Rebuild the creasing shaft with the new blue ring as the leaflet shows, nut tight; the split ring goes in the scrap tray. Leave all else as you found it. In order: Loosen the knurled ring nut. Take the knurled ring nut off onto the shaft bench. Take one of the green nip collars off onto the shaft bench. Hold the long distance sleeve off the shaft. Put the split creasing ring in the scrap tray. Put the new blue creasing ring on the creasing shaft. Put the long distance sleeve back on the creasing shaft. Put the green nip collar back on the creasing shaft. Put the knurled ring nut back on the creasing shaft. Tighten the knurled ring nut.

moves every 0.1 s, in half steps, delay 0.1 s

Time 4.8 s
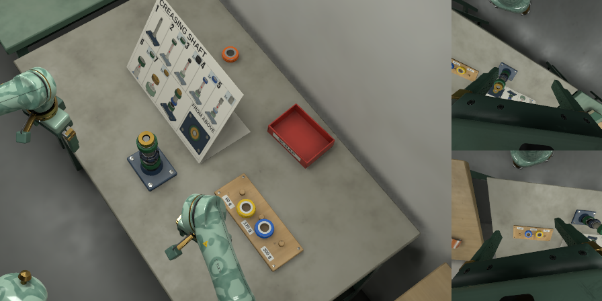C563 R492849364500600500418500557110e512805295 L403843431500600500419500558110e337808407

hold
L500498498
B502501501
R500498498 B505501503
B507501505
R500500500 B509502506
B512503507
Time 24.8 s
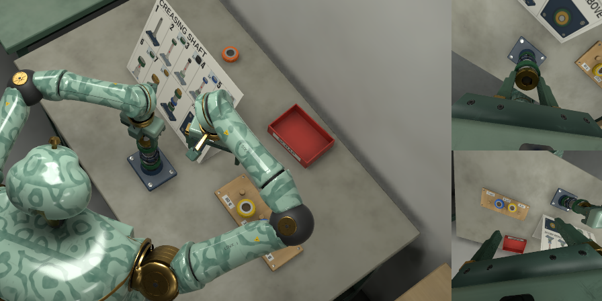C563 R497849424500600500406500533110e538809365 L451891452500600500591500459043e379842464

L498500502500390500500
L496500502500388500500
L496500502500388500500
L496498502500390500500
L496498502502388500500
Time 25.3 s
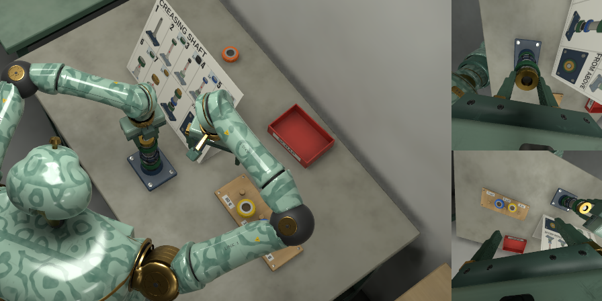C563 R497849424500600500406500533110e538809365 L451891452500600499583500555043e379830463

L496498502502388500500
L496498502502388500500
L494498503502388500500
L494498501502388500500
L496498500500390500500
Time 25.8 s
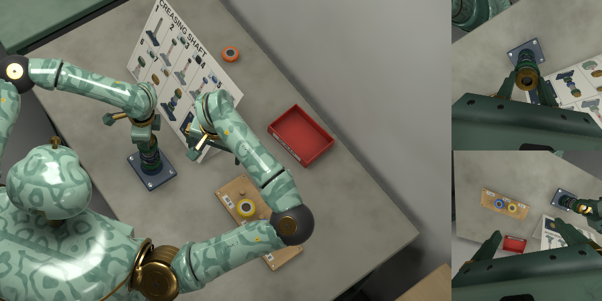C563 R497849424500600500406500533110e537809365 L451891452500600500495500600043e380819459

L496498500500390498500
L498498502502388498500
L498498502502388500500
L496498502502388500500e509478485
L496498502500390500500e501490494
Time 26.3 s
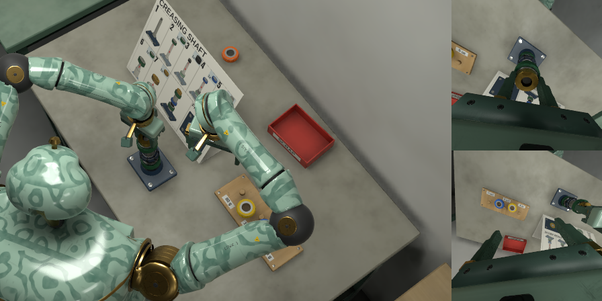C563 R497849423500600500406500533110e537809365 L451891452500600500412500548042e383808453

L496498502500390500500e502494496
L496498502502390500500e498496498
L496498502502388500500
L496498500500392498500
L496498502502404498500
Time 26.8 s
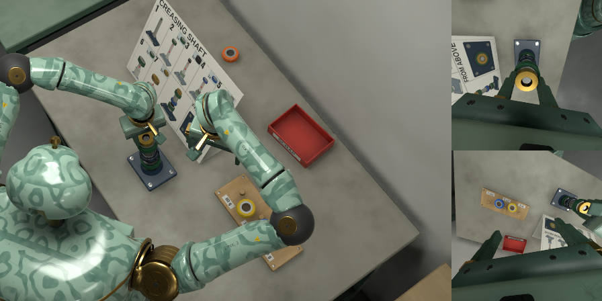C563 R497849424500600500406500533110e538809365 L451891452500600499413500451042e384806452

L496498502502424500500
L496498502502456500500
L496498502502484500500
hold
hold
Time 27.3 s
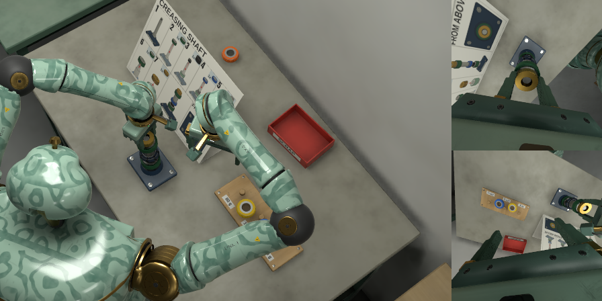C563 R497849424500600500406500533110e537809365 L451891452500600499444499417042e386801447

L496498500502502500514
hold
hold
hold
L500500498500516500500
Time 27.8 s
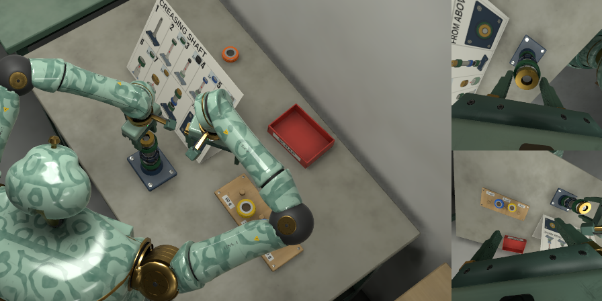C563 R496849424500600500406500533110e537809365 L450891452500600500444500417056e386800447

L500500498500544502500
L498500500500574502500
L500500500500596500500
L500500500500608500500
L498500500500612502500
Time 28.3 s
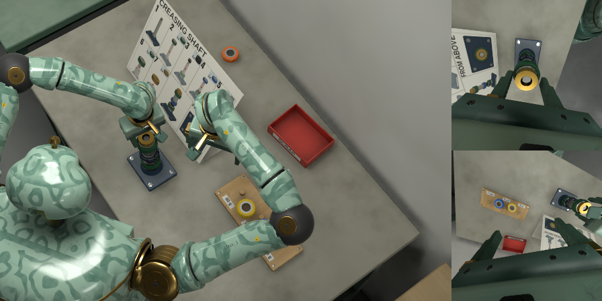C563 R497849424500600500406500533110e538809365 L451891452500600500407500462056e384806451

L498500500500610502500
L500500498500610502500
L500500498500612500500
L500500500500612500500
L500500500500610502500
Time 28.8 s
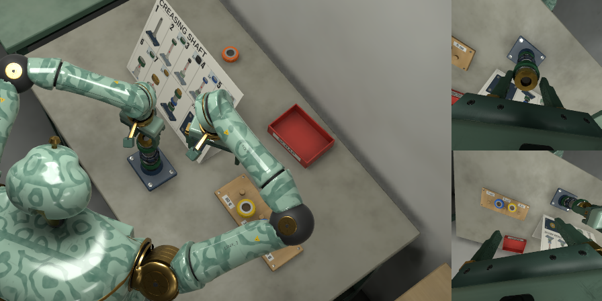C563 R497849424500600500406500533110e538809365 L451891452500600500420501560056e380817459

L500500498500610502500
L500500498500612502500
L500500498500612500500
L498498500500612500500
L498498500502612502500
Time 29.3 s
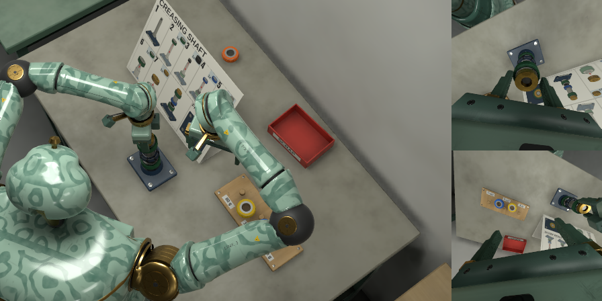C563 R497849424500600500406500533110e538809365 L451891452500600499509501600056e378829463

L500500498502612502500
L502500498500610502500
L500500500500610502500
L500500500500612502500
L500500498500612500500
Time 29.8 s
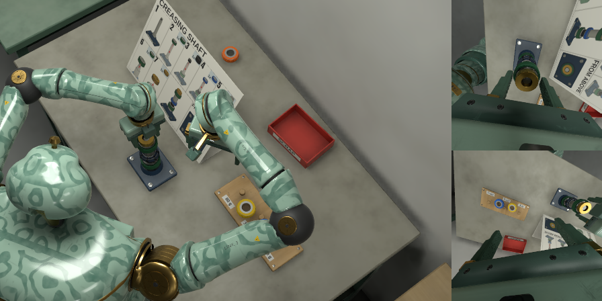C563 R497849424500600500406500533110e537809365 L451891452500600500589500545056e379839464

L500500498500610500500e508546497
L498500500500610502500
L500500500500612502500
L500500498500612502500e509542493
L500498498500610500500
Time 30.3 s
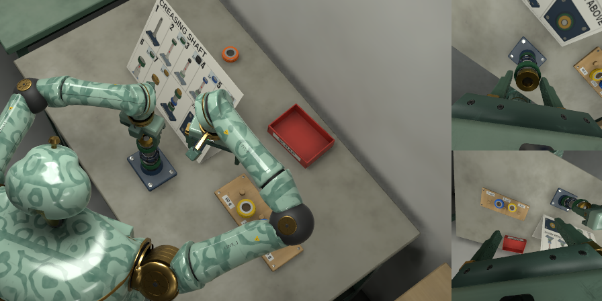C563 R497849424500600500406500533110e538809365 L451891452500600500585500447056e380850463

L500498498500610500500
L500498500500610502500e504510498
L500500500500612502500e500494502
L500500500500612502500e498498500
L498498500500612500500e500508498
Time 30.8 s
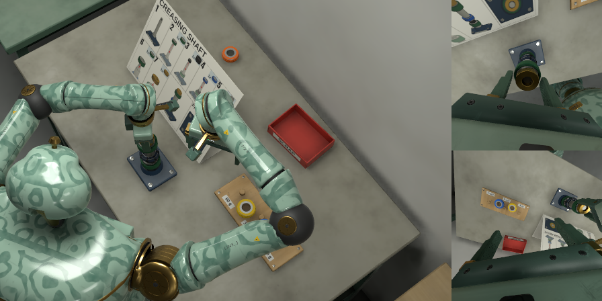C563 R497849424500600500406500533110e537809365 L451891452500600500499500400056e382856462

L498498498500610500500
L500500498500602502500
L502500498500588502500
L500500498500560500500
L498498498500528500500
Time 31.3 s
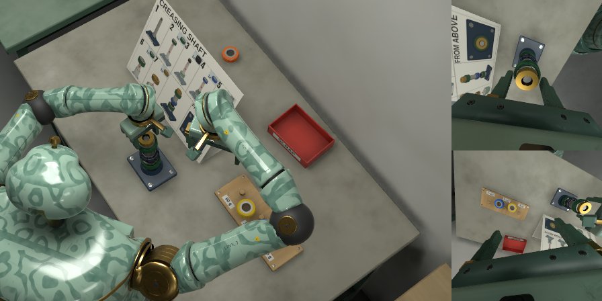C563 R497849424500600500406500533110e538809365 L451891452500600500421500439056e383861461

L498498500
hold
hold
L500500500500500500460
L500500500500500500460
L500500498500500500460
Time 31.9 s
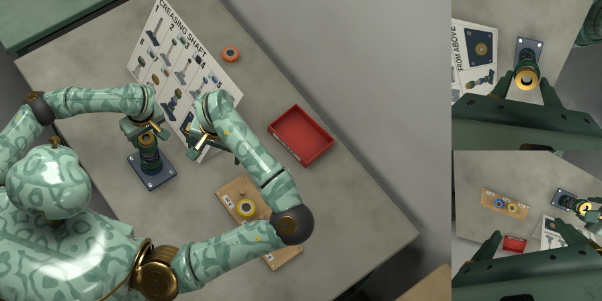C563 R497849424500600500406500533110e538809365 L451890452500600500417500444052e383862460

L500498498500500500490
L500498498500484500490
L500498498500456500490
L500498498500426500500e493480507
L500498498500404498500
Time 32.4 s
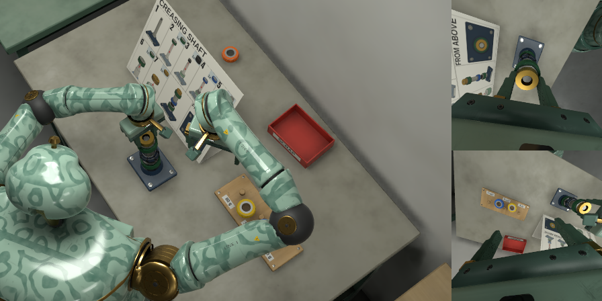C563 R496849424500600500406500533110e537809365 L450890452500600500426500433043e383860461

L500498498500392498500
L500498500502390498500
L500498500502390498500
L500498500502388500500e493462507
L500498502502388500500
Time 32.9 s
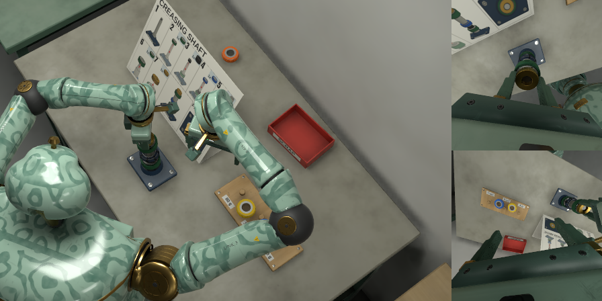C563 R496849424500600500406500533110e537809365 L450890452500600499511499401043e380851463

L500498502502388500500
L500498502502388498500
L500498502502388498500
L498498504502390500500
L498498504500390500500
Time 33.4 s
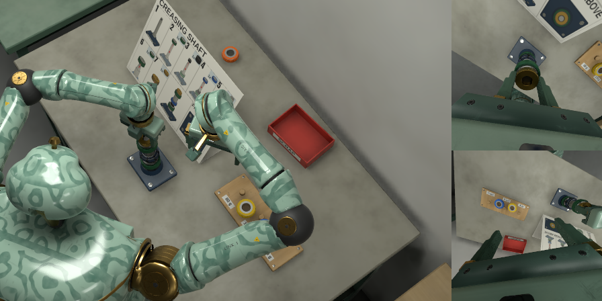C563 R497849423500600500406500533110e537809365 L451890452500600500591500459043e379840464

L498498504500388498500
L498498504502388498500
L496498504502388500500
L496498502502388500500
L496498502502388500500
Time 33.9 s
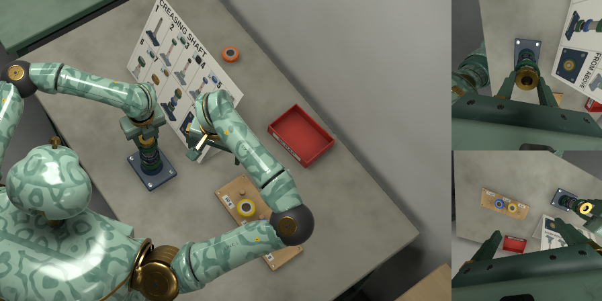C563 R497849424500600500406500533110e538809365 L451890452500600499583500556043e379828462

L496498502500390500500
L496498502500390500500
L496498502502388500500
L496498500502388500500
L494498501500388500500
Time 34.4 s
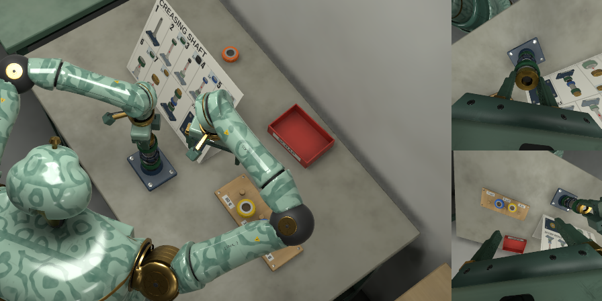C563 R497849424500600500406500533110e537809365 L451890452500600500496500600043e380817459

L494498501500390500500
L496498500500390500500
L496498498500388500500e510472481
L496498498500388500500e505484489
L496498498500390500500e500496498
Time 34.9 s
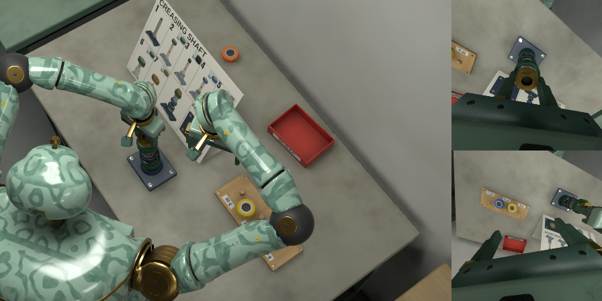C563 R497849424500600500406500533110e537809365 L451890452500600500413500549043e383808453

L498498498500390498500e496502502
L498498498500388498500
L498498498500388498500
L498496498500398498500
L500496498502412498500
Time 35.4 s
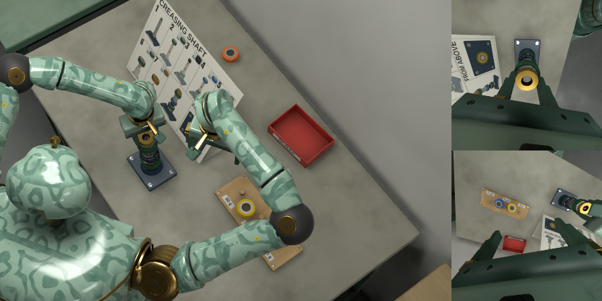C563 R497849424500600500406500533110e537809365 L451890452500600499413500451043e384804450

L500496498502440500500
L500496498502472500500
hold
hold
L500496500500500500513
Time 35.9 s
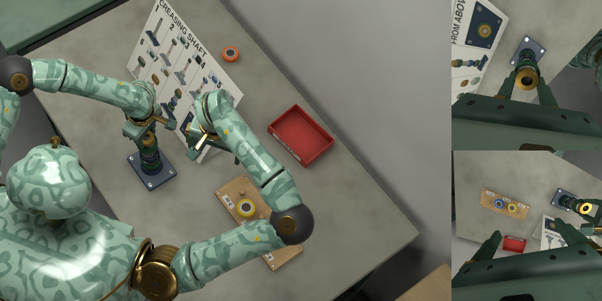C563 R497849424500600500406500533110e537809365 L451891452500600500444500417043e387800446

hold
hold
L498500498
L498500498502506500500
L500500500502530500500
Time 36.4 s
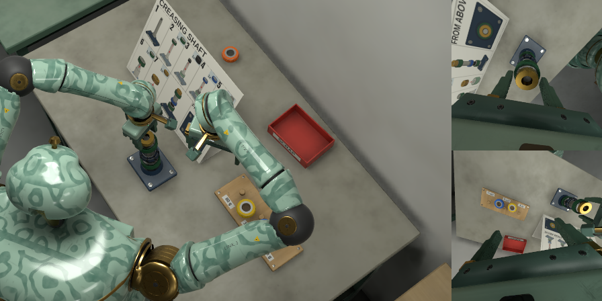C563 R497849424500600500406500533110e537809365 L451890452500600500444499417056e387800446

L500500500500558500500
L498500498498582500500
L498500498500598502500
L500500500500606502500
L500500500500608502500
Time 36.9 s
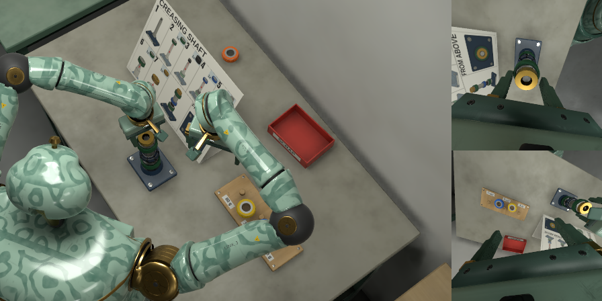C563 R497849424500600500406500533110e538809365 L451890452500600500408500460056e383805451

L500500500500608500500
L500500498500606500500
L498500498500606502500
L498502498500608502500
L500500500500606502500
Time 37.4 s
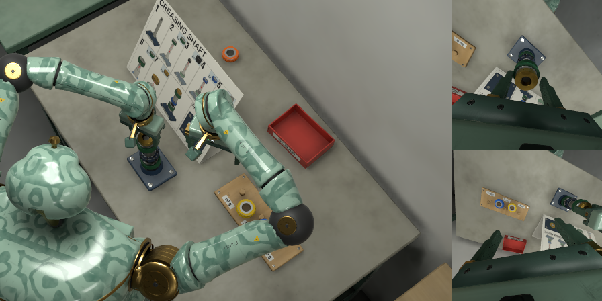C563 R497849424500600500406500533110e538809365 L451890452500600500416500555056e380817459

L500500500500608502500
L500500498500606502500
L500500498500606500500
L500500500500608500500
L498500500500608502500
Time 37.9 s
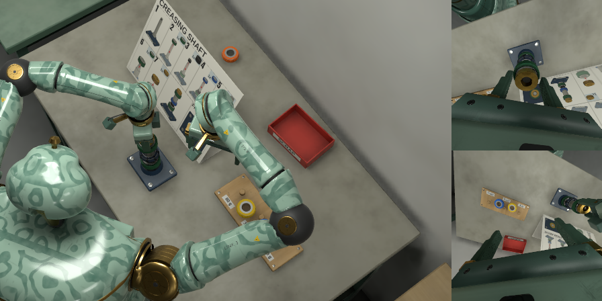C563 R497849424500600500406500533110e538809365 L451890452500600500499500600056e379828462

L498500500502608502500
L500500498500608502500
L500500498500608502500
L500500498500608500500
L500500498500606500500
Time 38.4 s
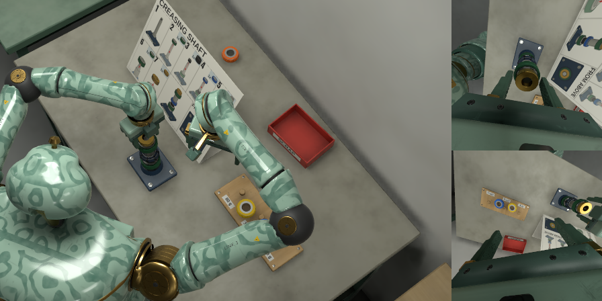C563 R497849424500600500406500533110e538809365 L451890452500600500583500556056e379839464

L500500500500606502500
L500500500500608502500e506544497
L500500500500608502500
L500500498500608500500
L500498498500606500500e509542491
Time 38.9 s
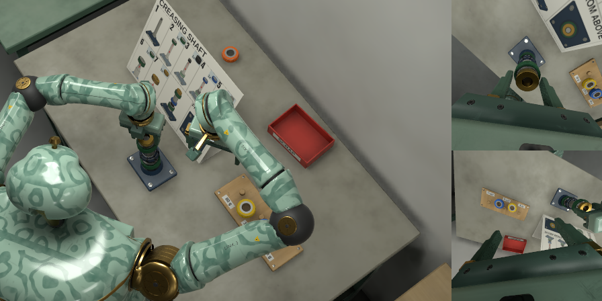C563 R497849424500600500406500533110e537809365 L451890452500600500592500462056e380849464

L500498498500606502500e507532493
L500500500502606502500e506518495
L498502500500608502500e500506500
L498498498500608500500e498502500
L498498498500606500500e500500500
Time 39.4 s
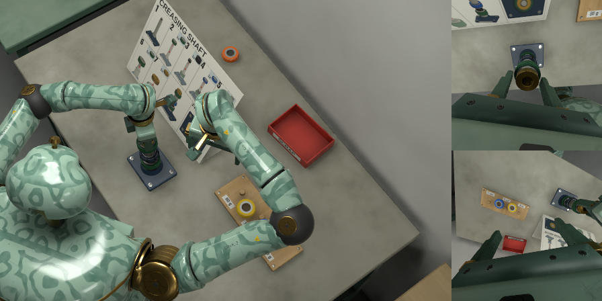C563 R497849424500600500406500533110e537809365 L451890452500600500520500402056e382856462

L500498500500604502500
L500500500500592502500
L500500498500574500500
L500500500500544500500
hold
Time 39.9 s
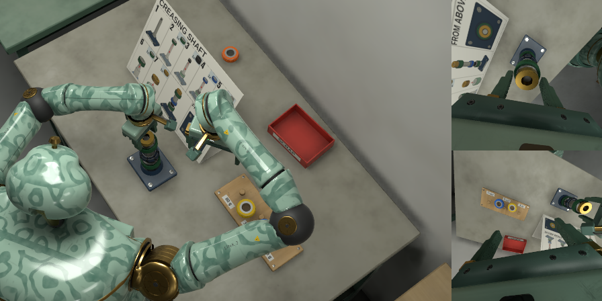C563 R497849424500600500406500533110e537809365 L451890452500600500438500422056e382859461

hold
hold
L500498498500498500460
L498498498500500500460
L498498498500500500460
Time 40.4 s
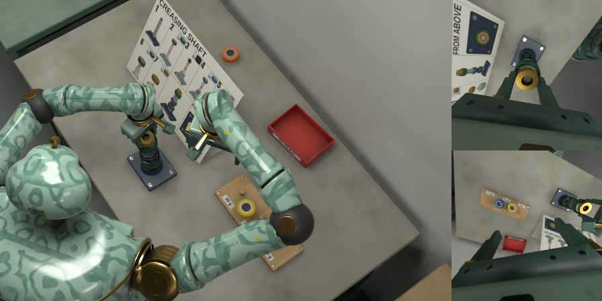C563 R497849424500600500406500533110e538809365 L451890452500600500433500426043e383860461

L498498500500500500490
L500498500500484500490
L500498500500458500490
L500498500500428500500
L500498500502408498500
